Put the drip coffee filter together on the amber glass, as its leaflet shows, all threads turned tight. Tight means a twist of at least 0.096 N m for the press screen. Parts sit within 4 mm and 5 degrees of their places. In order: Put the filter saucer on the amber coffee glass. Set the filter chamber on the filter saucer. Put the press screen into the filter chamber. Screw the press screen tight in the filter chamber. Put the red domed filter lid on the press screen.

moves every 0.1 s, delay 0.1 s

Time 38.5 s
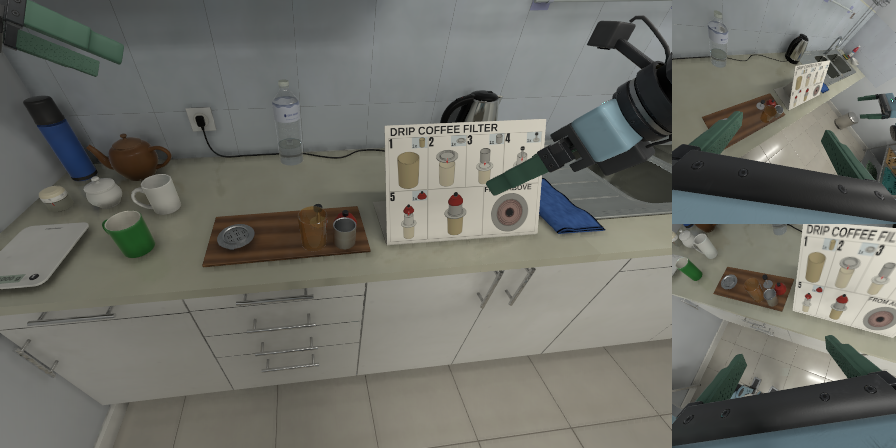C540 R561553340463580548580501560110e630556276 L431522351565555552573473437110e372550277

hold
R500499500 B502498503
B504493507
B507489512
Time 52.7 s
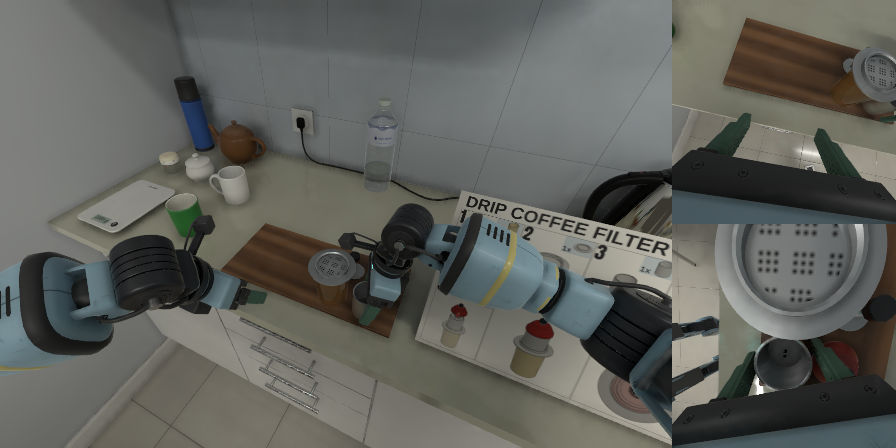C540 R515633342475597503513500599073e592585297 L455616337522583551592500460089e376580272

hold
R500499500500500500460
R500500500500500500460
R500500500500500500460
R500500500500500500490
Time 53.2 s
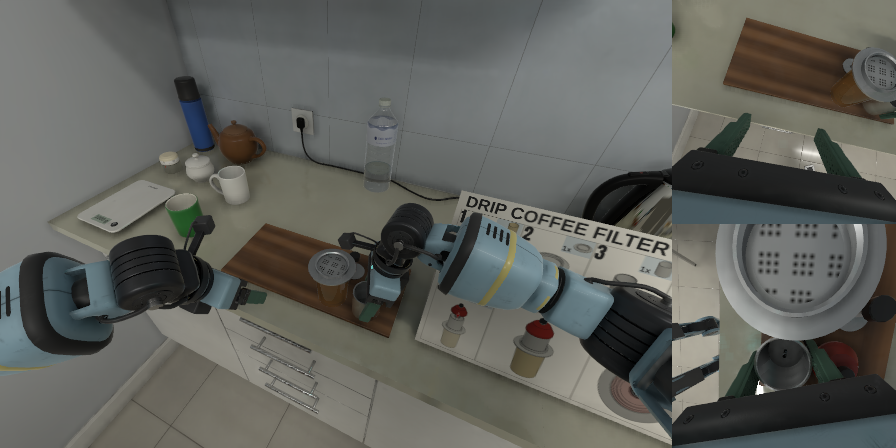C540 R514632342475597503513500599060e592585297 L455616337522583551592500460089e376580272

R502495499500500500490
R504485498500500500490
R506474499500502500500
R507465502500506500500
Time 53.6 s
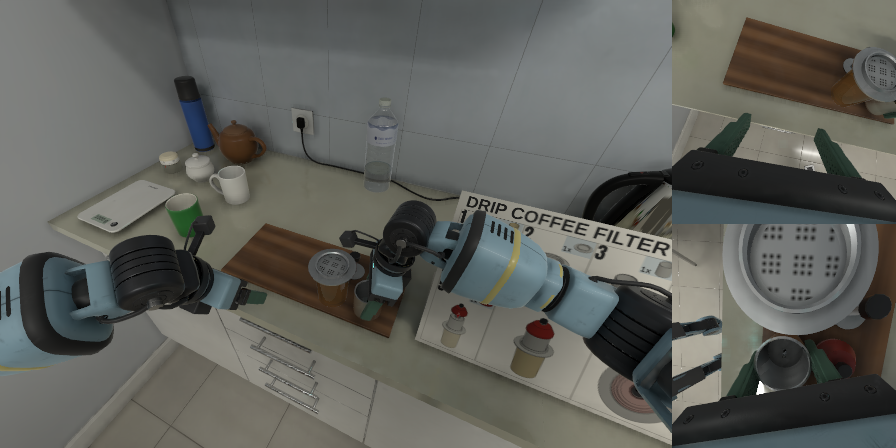C540 R515630342475597504513500599057e593583297 L455616337522583551592500460089e376580272

R507463506500511500500
R505465510500515500500
R503469511500517500500
R500470509500517500500
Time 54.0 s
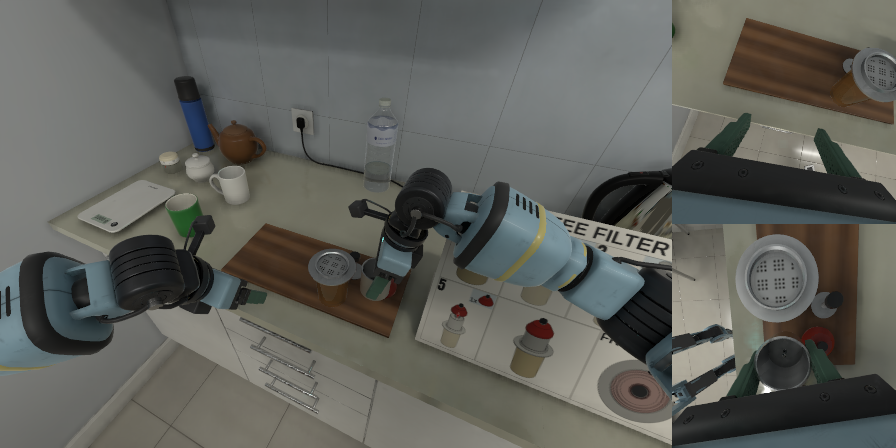C540 R518616343475597507525499597057e595577299 L455616337522583551592500460089e376580272

R495474505500516500500
R488477502500516500500
R483484502500513499500
R481493503500507499500
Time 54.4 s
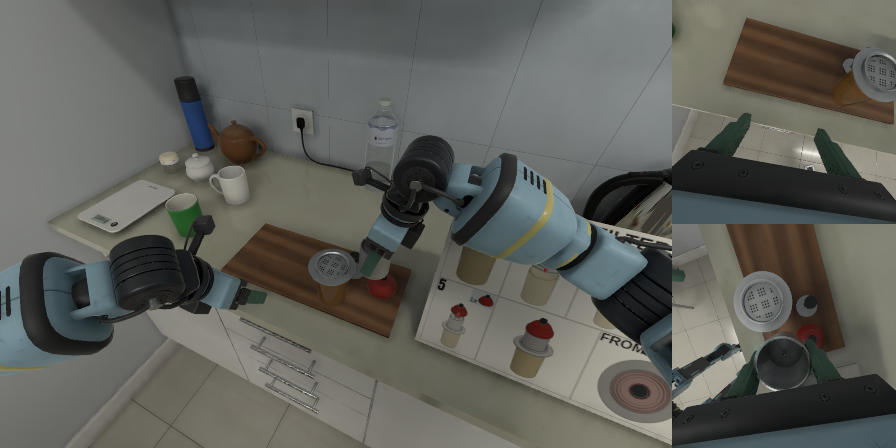C540 R516603347478597514552500586057e592572302 L455616337522583551592500460089e376580272

R485499504
hold
R499500500
R501500499500500501500
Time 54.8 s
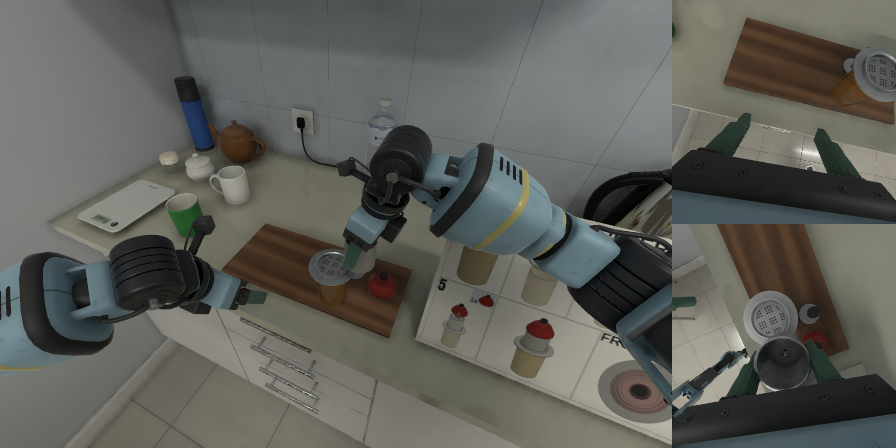C540 R510601348480597515557499582057e586571305 L455616337522583551592500460089e376580272

hold
R495501502
R486503505
R478505507
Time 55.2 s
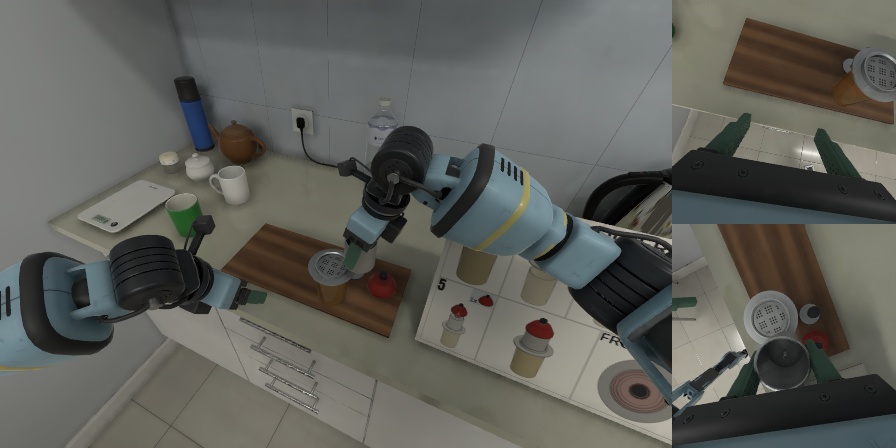C540 R509601348479597515557500582057e585571305 L455616337522583551592500460089e375580272

R474505508
R477506507
R484508504
R491509502
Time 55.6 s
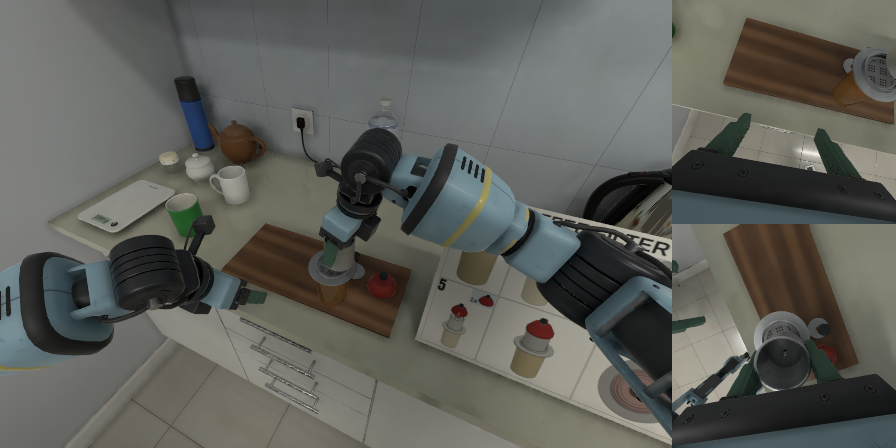C540 R499603351479597514557500582057e576571307 L455616337522583551592500460089e376580272

R497508501
R500507500
R500507500
R500505500
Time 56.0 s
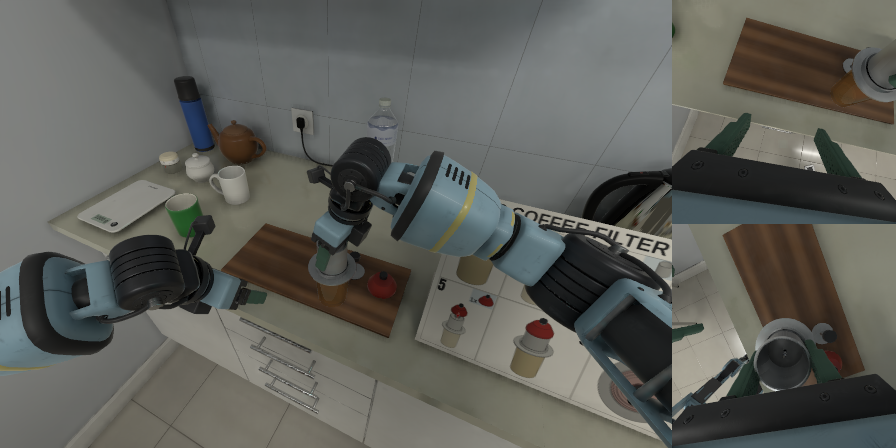C540 R497607352479597515557500582057e574572307 L455616337522583551592500460089e376580272

R500502500
hold
hold
R500501500499500500527
hold
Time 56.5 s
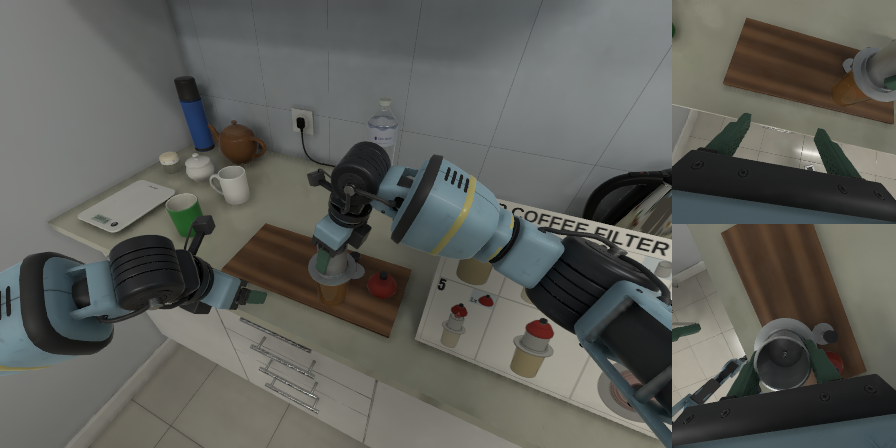C540 R497608352479597515557500582057e574573307 L455616337522583551592500460089e376580272

R500501500
hold
hold
hold
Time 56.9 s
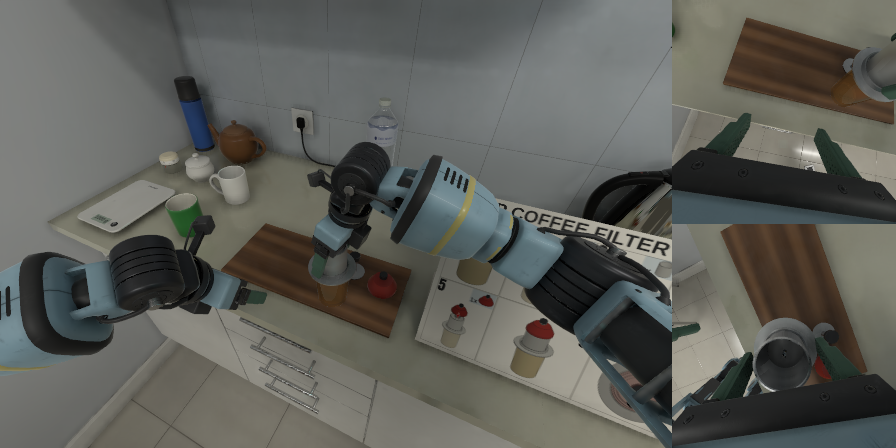C540 R497608352479597514557500582084e574573307 L455616337522583551592500460089e376580272

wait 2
R501489499
R503477499500500500497
R507467501500497499500
R512466502500493498495
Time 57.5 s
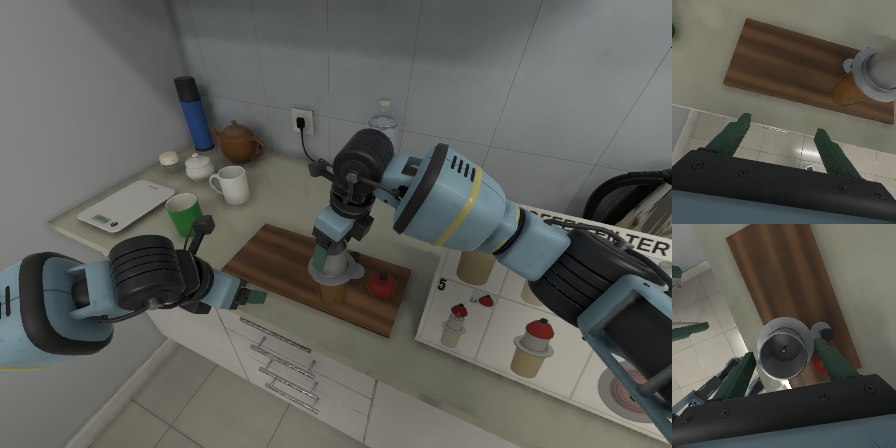C540 R498602351479597514556500583081e574571307 L455616337522583551592500460089e376580272

R516471507500488497500
R518481510499484496494
R519489511499483495500
R518495510500483495495
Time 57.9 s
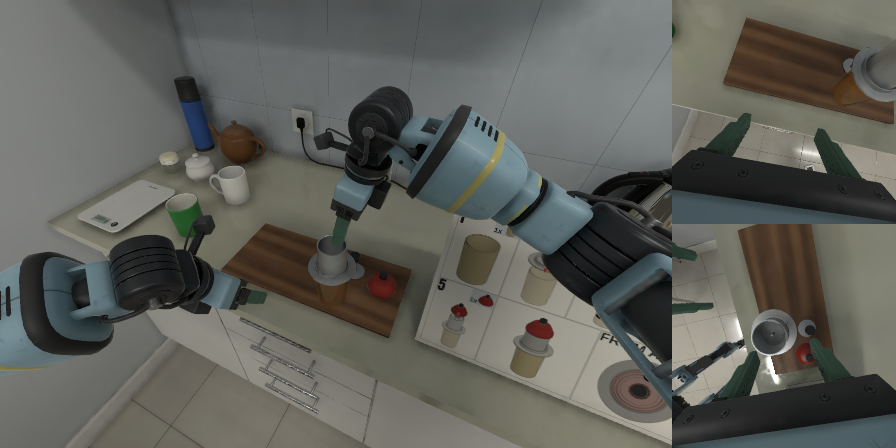C540 R505590355482598510539498592070e576562309 L455616337522583551592500460089e376580272

R517502508500483495500
R516509506499483495494
R513516505499483495500
R511522505500483495494
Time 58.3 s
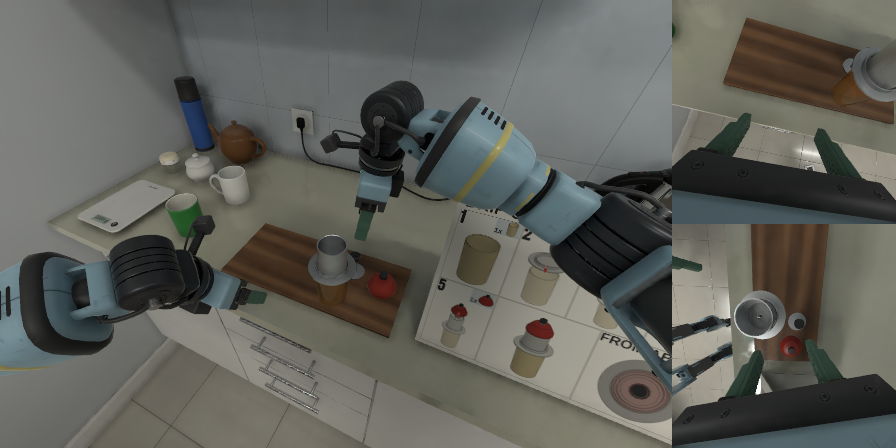C540 R512592358487599505513497599059e577559309 L455616337522583551592500460089e376580272

R507524506500483496500
R502523509500483496497
R496522513500483495500
R492522516499483495500
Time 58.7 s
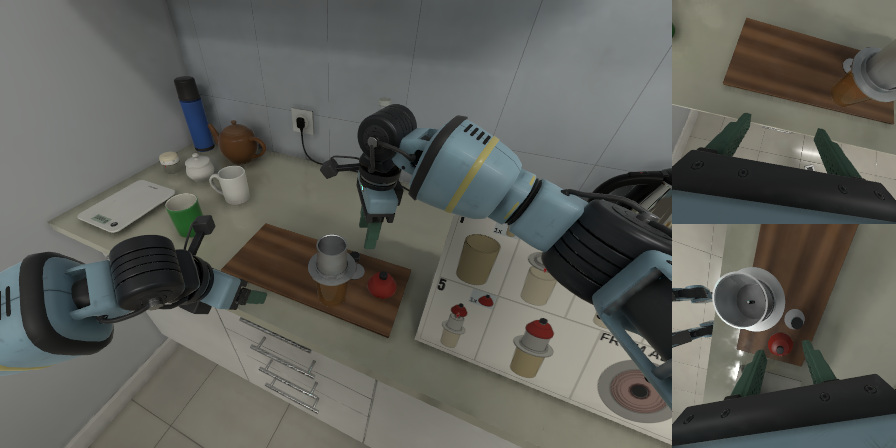C540 R515603361493600502487497599050e575561309 L455616337522583551592500460089e375580272

R490526516499484496500
R491531514500487496500
R495529509501492497500
R498522504501496499500
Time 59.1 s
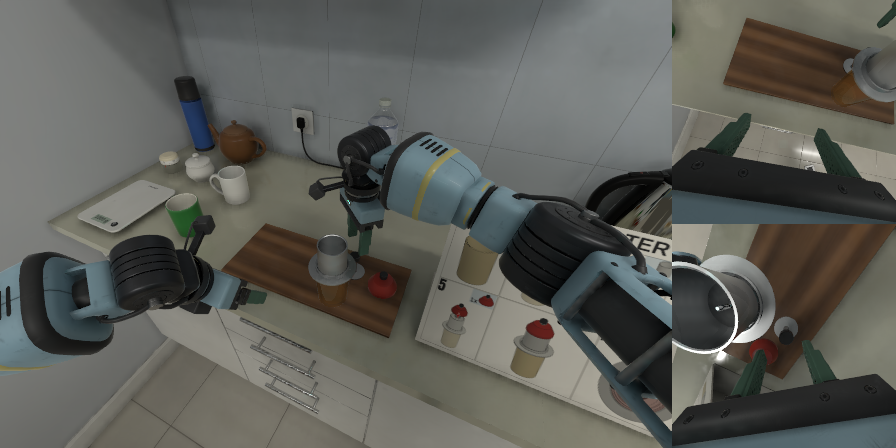C540 R511615368500600500466500594050e563563310 L455616337522583551592500460089e376580272

R500512501
hold
hold
hold
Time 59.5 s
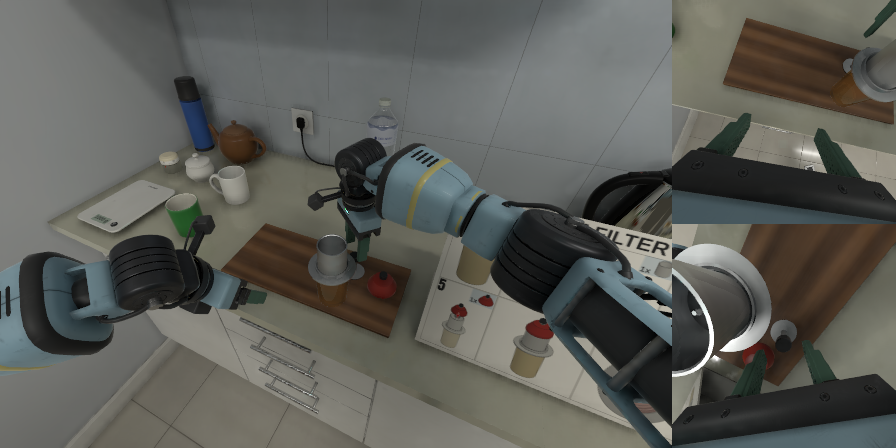C540 R511619368500600500463500593050e561565310 L455616337522583551592500460089e376580272

R499509500500500501489
R499516499
R500517499
R500512500
R500507500
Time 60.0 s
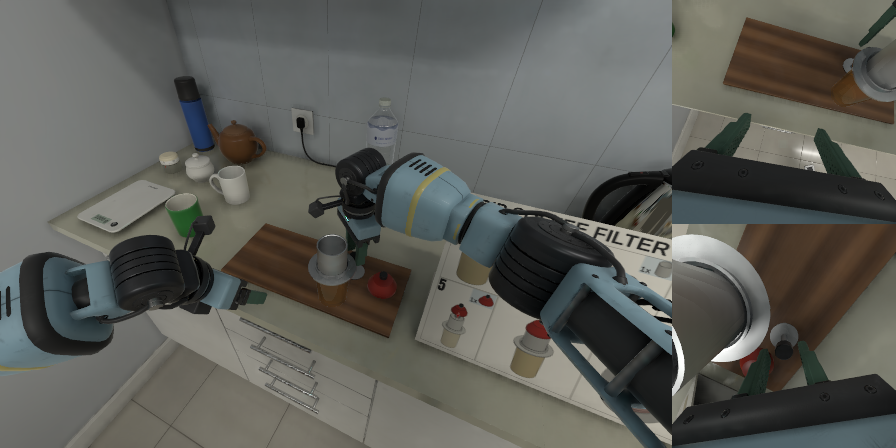C540 R510624368499600500464500593039e560567309 L455616337522583551592500460089e376580272

hold
hold
hold
R500500500500500500461
hold
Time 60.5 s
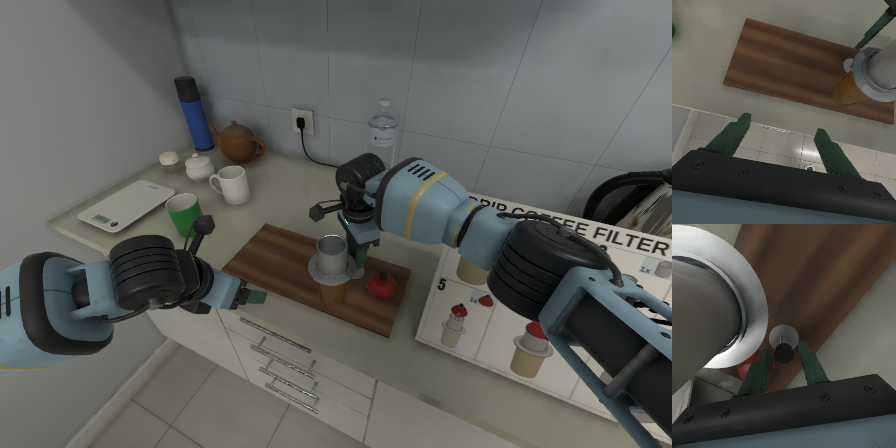C540 R510626368499600500464499593039e560568309 L455616337522583551592500460089e376580272

hold
hold
hold
hold
R500493500 L502498501502501499500
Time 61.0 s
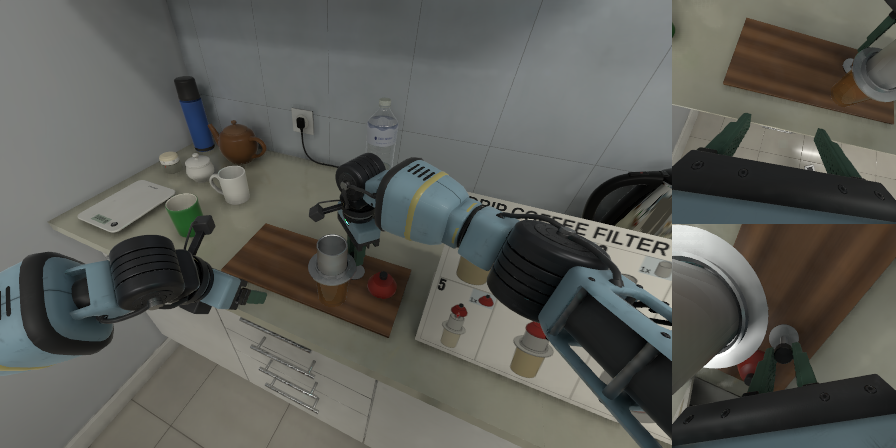C540 R510626368499600500464499593023e560568309 L455616337522583551592500460089e376580272

R501482501 L505495504504503497500
R503469501500497500500 L509492506507506495500
R507458499500493500500 L512489508509508492500
R511452499500488500500 L515488509511509491500
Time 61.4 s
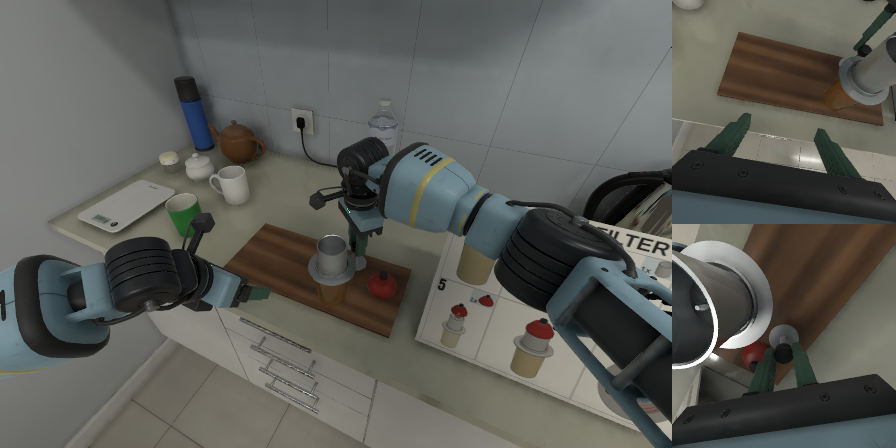C540 R511616368499600501460499592023e562564310 L458613339531577556589498454089e375580271

R514449500499484500500e513479503 L516488510512509491500
R511450498499482500500e509479502 L517489508512509491500
R504453495499482500500 L518490505512510491500
R492457488500482500500 L518489501512510490500
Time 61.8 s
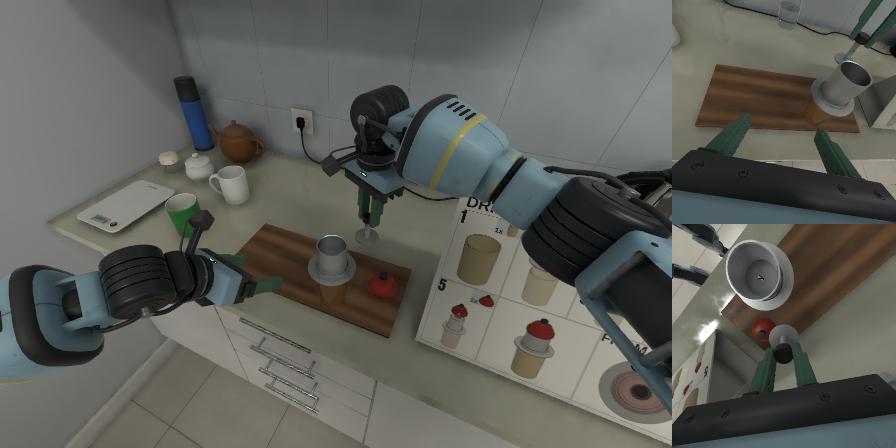C540 R516594367499600500439499579023e567555311 L466608343549561562581495441089e373582267

R478468479500482500500e495478501 L517491495511510490500
R468475474500482500500e492476500 L517491492512510491497
R464481471500483500500e487479500 L518490491512509491500
R469492475499487500500e487490500 L520492492512509491500
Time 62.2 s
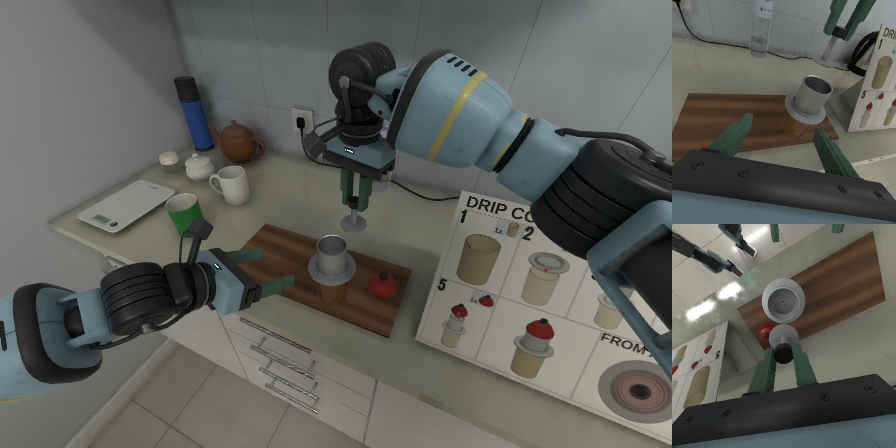C540 R506580358499600500420499560023e566545311 L474603341565542563570496429086e373585264

R479503483499491500500 L524493496511509491500
R489508491 L525497502508507493500
R496504497500499501500 L522501507505504496500e517516507
L515502507
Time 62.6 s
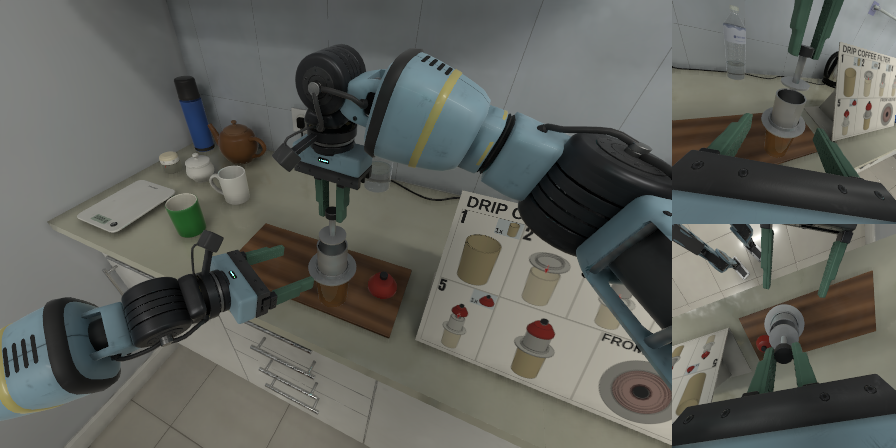C540 R498581351500600500414500550023e562543311 L483601340576526560562499422086e376590264

L507501503
hold
hold
hold
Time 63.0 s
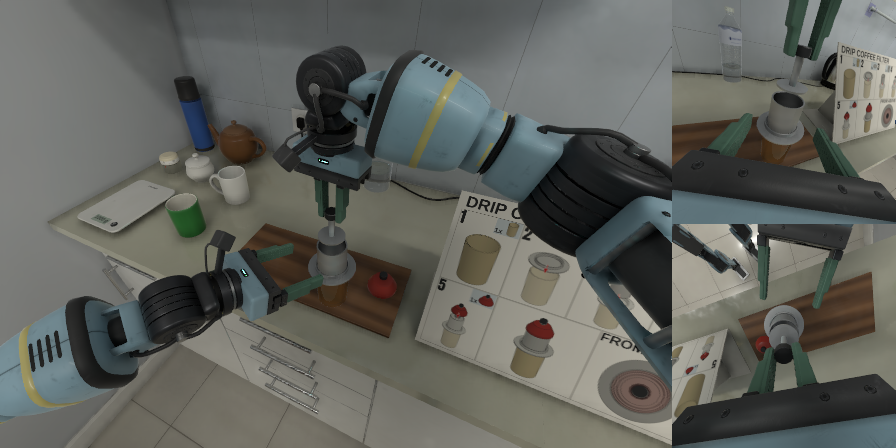C540 R498581351499600500414499550023e562543311 L487602342577524559561500421086e380594266

R501507500500500499500 L507502505
R501514500 L515504511
R500515501 L518505513
R500511501 L517505513
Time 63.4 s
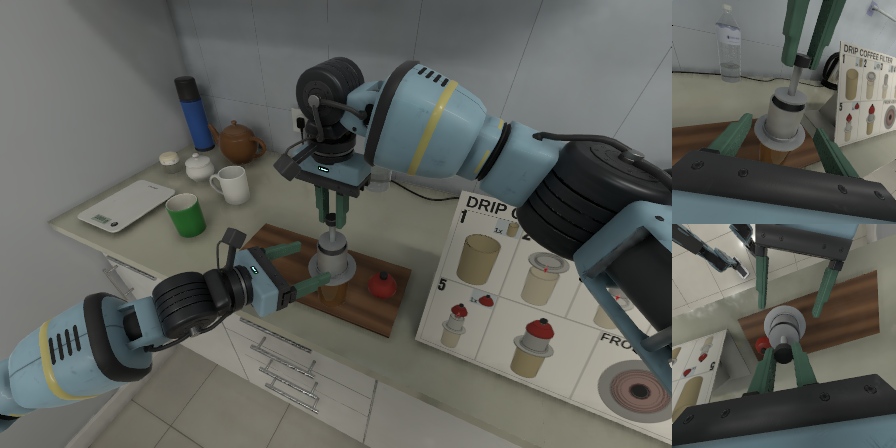C540 R498585351500600500414500550023e562545311 L491603345577524559561500421086e383595268

R500509500 L516505513
R500507499 L516505512
R500504500 L515505511
L512504510
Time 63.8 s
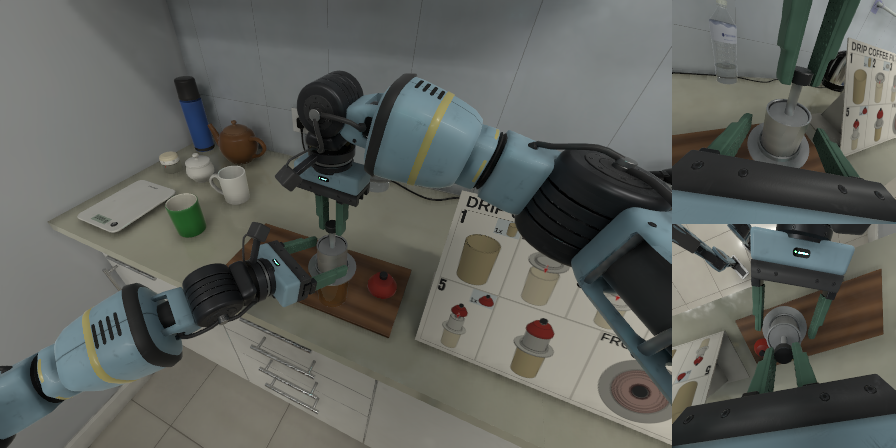C540 R498589351500600500414500550023e562547311 L498605350577524559561500421086e391598273

L507502506
hold
hold
hold
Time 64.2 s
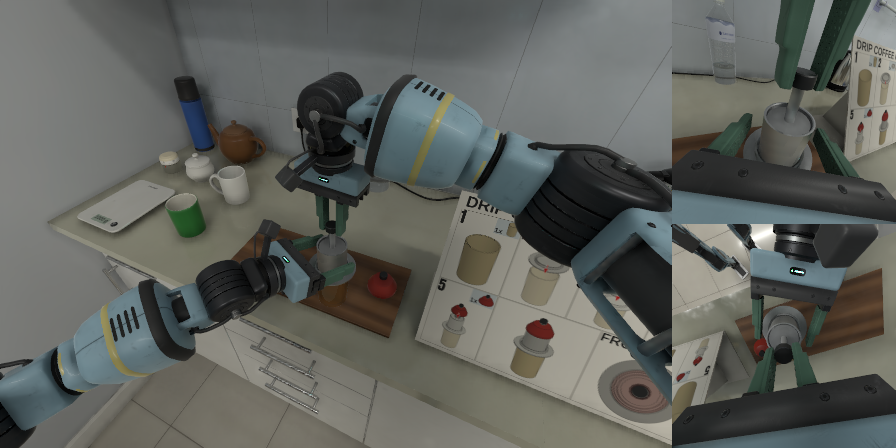C540 R498589351500600500414500550023e562547311 L501606352577524559561500421086e394599276

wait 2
R500505500 L500500500500500500491
R500510499 L501500499500500500469
R501513499
R501512500 L501500500500500500467
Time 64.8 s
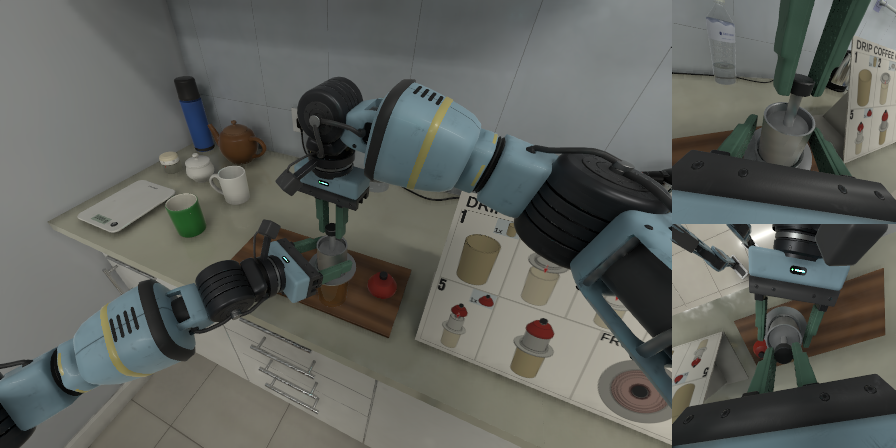C540 R498591351500600500414500550023e563548311 L501606352577524559561500421065e395599275

R500511500
R499509500 L500500500500500500490
R500508500 L500500500500500500490
R500506500 L500500500500500500490
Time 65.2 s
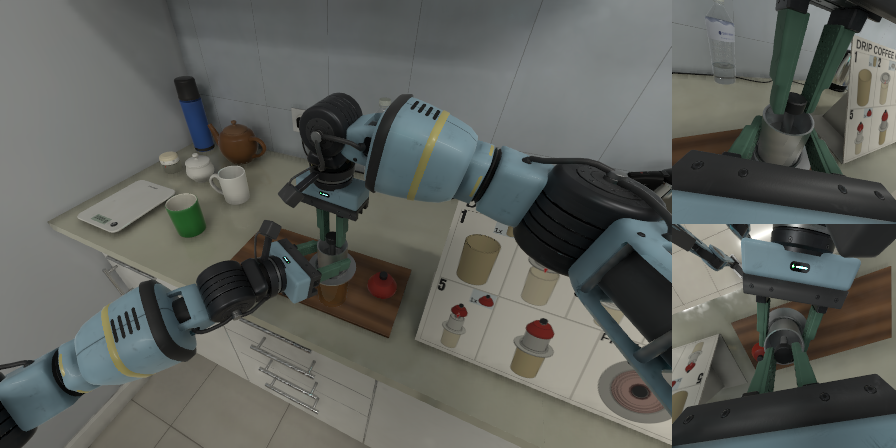C540 R498596351500600500414500550023e563551311 L501606352577524559561500421057e395599275

hold
hold
hold
hold
R500501500500511500500
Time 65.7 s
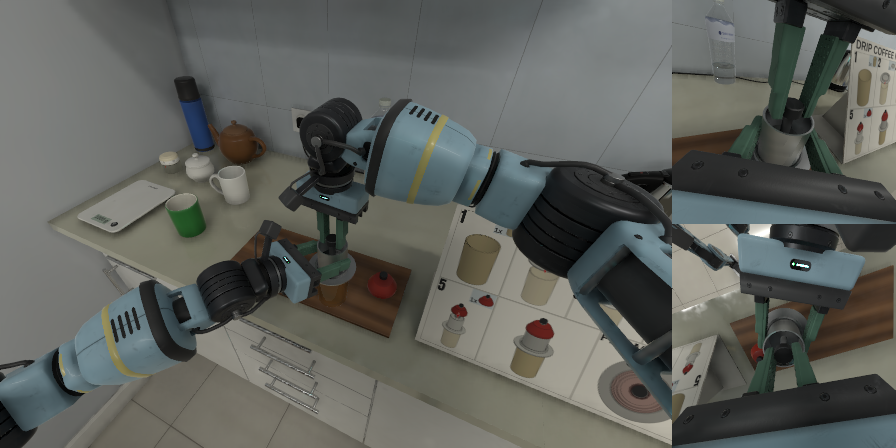C540 R498597351500600500414500550023e563551311 L501606352577524559561500421057e395599276

R500501500500532500500
R500501500500547499500
R500501500500551499500
R500501500500551500500
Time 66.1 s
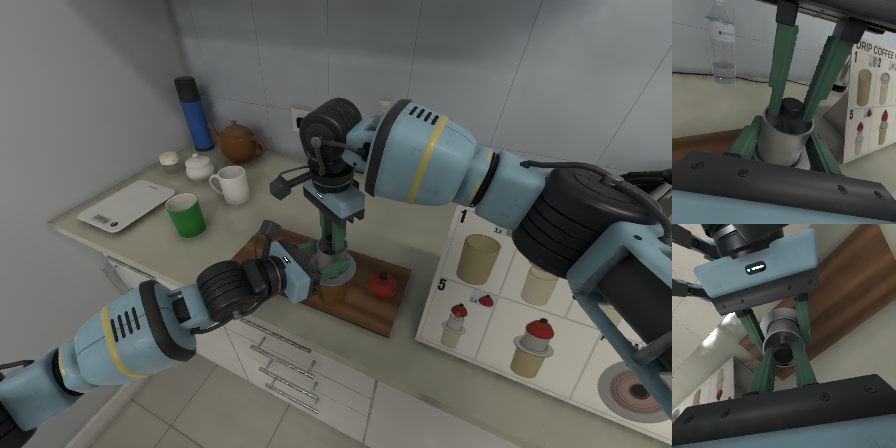C540 R498597351500600500449500586023e563552311 L501606352577524559561500421057e395599276

R500501500500552500500
R500501500500552500500
R500501500500552499500
R500501501500552499500
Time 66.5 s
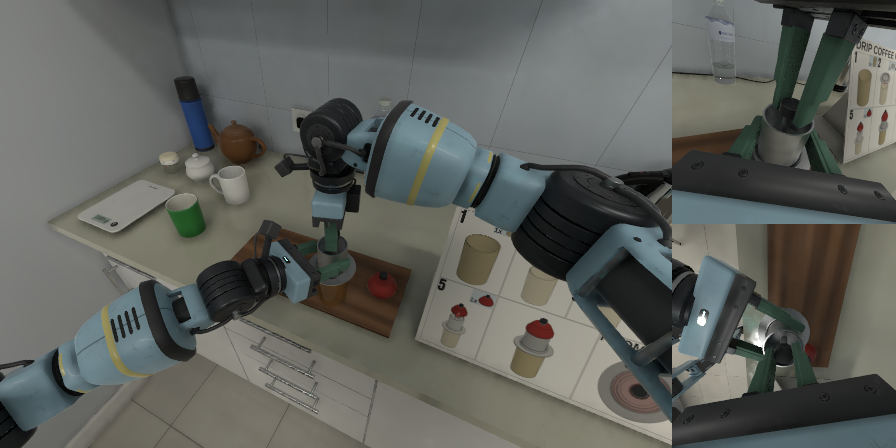C540 R498597351500600500515500599023e563552311 L501606352577524559561500421057e395599276

R500501501500552500500
R500501501500552500500
R500501501500552500500
R500501501500552500500
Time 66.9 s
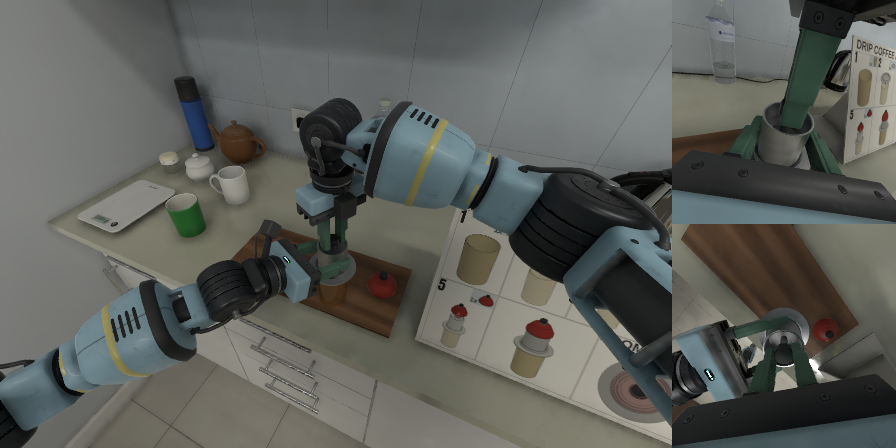C540 R498597351500600500586500552023e563553311 L501606352577524559561500421057e395599276

R501501501500552499500
R501501501500552499500e499507500
R501501501500552499500
R501501501500552499500
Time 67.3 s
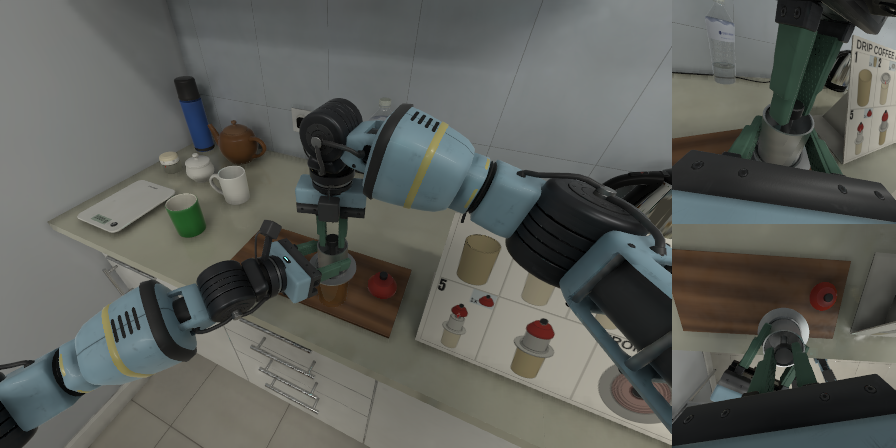C540 R498597351499600500597501476023e563555311 L501606352577524559561500421057e395599275

R501501501500552499500
R501501501500552499500
R501501500500552499500
R501501500500552499500
